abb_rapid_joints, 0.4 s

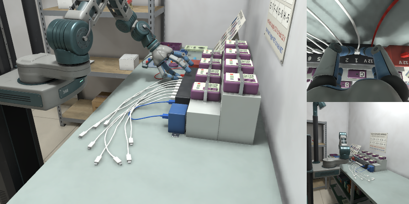R joints 4 -84 44 104 45 15 12, 529 349 855, 70 0 -72, 48 75 46, 87, tips 0 -23 156, 19 0 158, 0 83 157, -87 0 158. Torso joints 576. Base. Camera 743 -795 1276, -26 86 -44, 96 28 -1
MoveAbsJ [4.3,-83.7,44.3,104.3,45.2,15.3,11.9], vmax, fine, tool0;
g_MoveTo 87.1;
Set_thumb [0.0,-23.4,155.9];
Set_index [18.5,0.0,157.9];
Set_middle [0.0,82.7,157.3];
Set_ring [-87.2,0.0,157.5];
Set_torso [575.6];
Set_base [0.0,0.0,0.0];

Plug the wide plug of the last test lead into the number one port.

MoveAbsJ [4.4,-83.0,44.5,103.8,45.0,15.0,11.3], vmax, fine, tool0;
g_MoveTo 72.2;
Set_thumb [0.0,-16.4,153.0];
Set_index [11.6,0.0,154.7];
Set_middle [0.0,82.8,157.5];
Set_ring [-87.3,0.0,157.4];
Set_base [0.1,0.0,0.0];
